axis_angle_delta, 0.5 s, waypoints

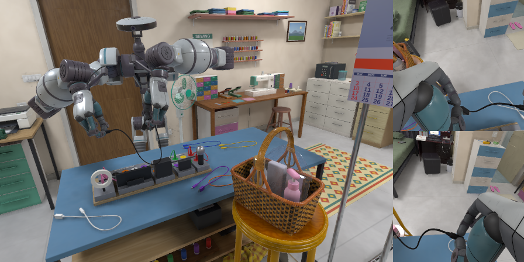R 843 -115 304, -4 36 -93, 98 -15 -10, 0, tips 24 45 133, 27 69 135, 9 55 79. L 829 38 327, -17 -43 -89, -86 -37 35, 0, tips 24 -47 133, 28 -68 136, 9 -55 85. Base. Camera 1617 83 576, -92 16 -35, 19 98 -4

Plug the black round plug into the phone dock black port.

right position: -9.2 -10.6 2.4; rotation: 0.90 0.08 -0.43 13.4; thumb: 0.1 0.5 -0.2; index: 0.1 -0.6 -0.3; middle: 0.0 0.0 0.0
left position: -9.8 -11.5 -0.8; rotation: 0.32 -0.20 -0.93 35.7; gripper: 0.0; thumb: 0.0 -0.4 -0.2; index: 0.1 0.4 -0.2; middle: 0.0 0.0 -0.1
base: 0.0 0.0 0.0
